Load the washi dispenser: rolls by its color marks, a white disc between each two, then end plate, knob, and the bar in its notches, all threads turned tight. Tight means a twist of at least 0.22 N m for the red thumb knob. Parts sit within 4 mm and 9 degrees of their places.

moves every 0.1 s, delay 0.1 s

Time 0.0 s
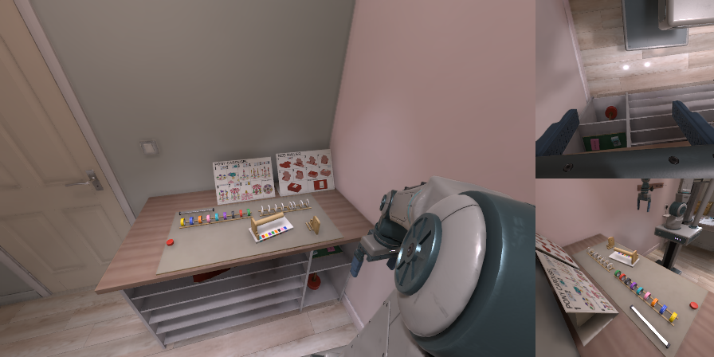C530 R579619327500600500401500483110e537522261

hold
B503500500
B512500502
B525500504
B538500506
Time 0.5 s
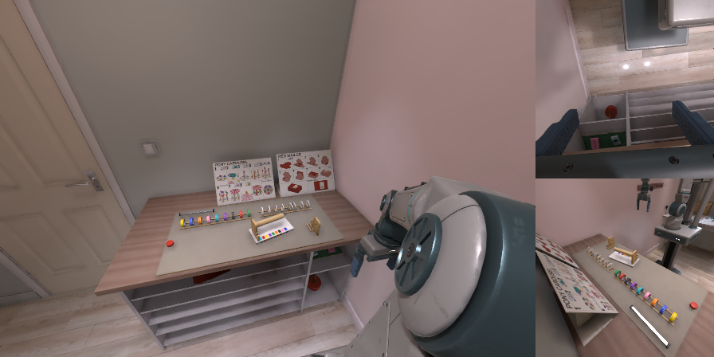C530 R579619327499600501401500483110e537522261

B549500507
B557501509
B562501510
B565501509
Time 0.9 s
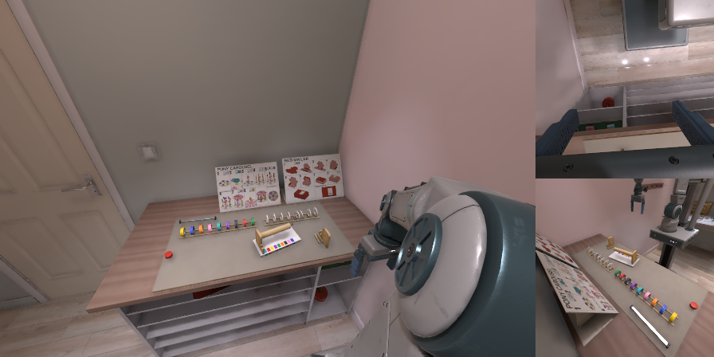C530 R579619327499600500401500483110e537522258

B565500507
B563500508
B559501509
B552501509
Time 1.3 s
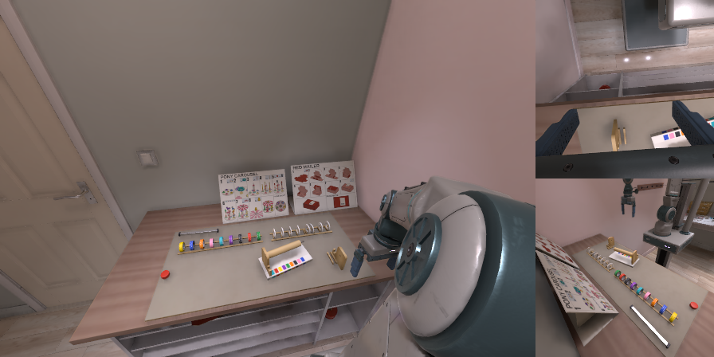C530 R579619327500600500401500483110e537522258

B542500505
B531500502
B518500502
hold
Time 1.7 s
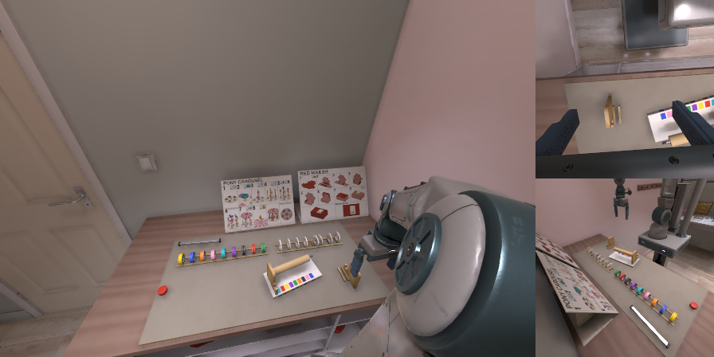C530 R579619327500600500401500483110e537522260

hold
hold
hold
hold
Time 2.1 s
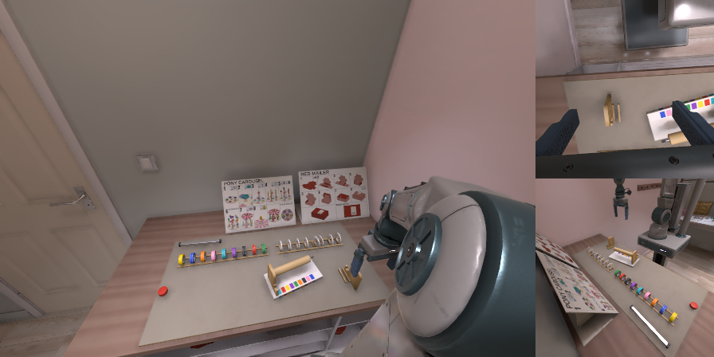C530 R579619327500600500401500483110e537522261

hold
R489506508
R477513518
R468518524
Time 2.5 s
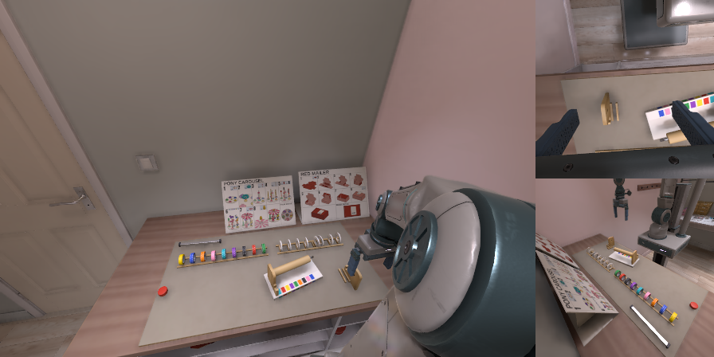C530 R576621330500600500401500483110e536522262

R466520525
R465520526
R464520526
R464520526
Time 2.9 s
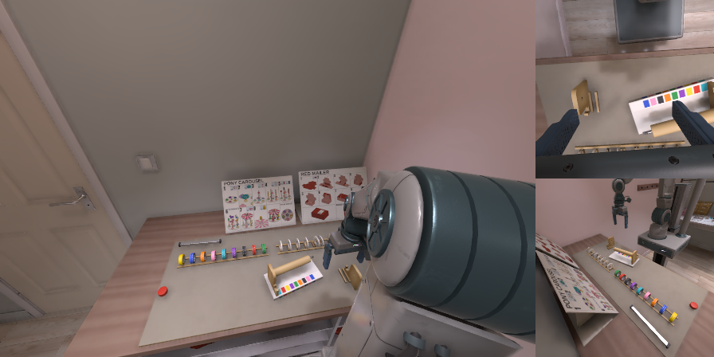C530 R562629340500600500401500483110e536522271

R466519525
R470517523
R476514518
R486508510
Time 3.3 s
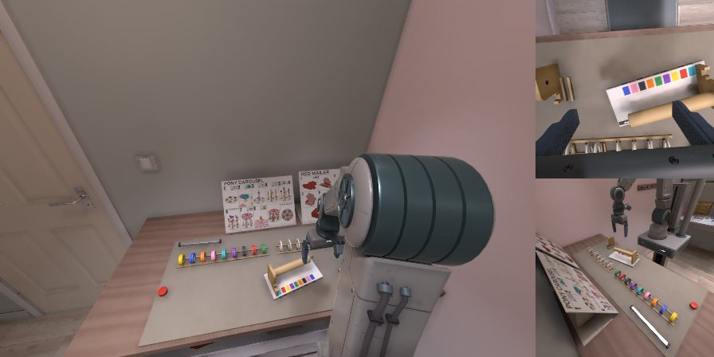C530 R548637350500600500401500483110e534523283

hold
hold
hold
R500500500
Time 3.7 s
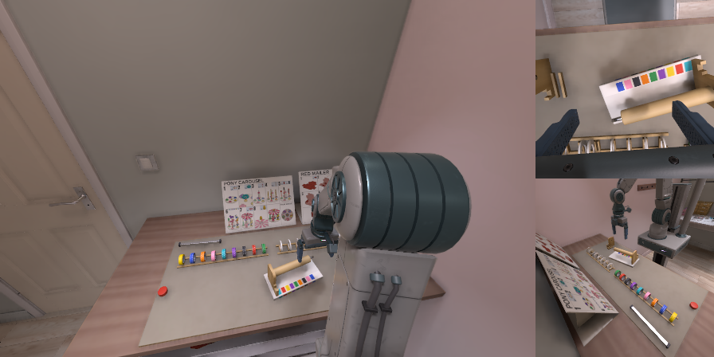C530 R546638352500600500401500483110e533524286

hold
R491502503500495500460
R476507508500488500460
R462511513500481500460
R454512515500477500479
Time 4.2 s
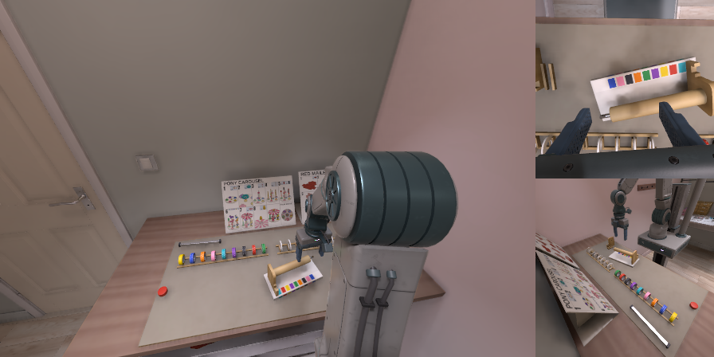C530 R539640354500600500404500472070e532524288

R451513516500476500500
R450514516500476500500
R450513516500475500500
R451513515500475500500
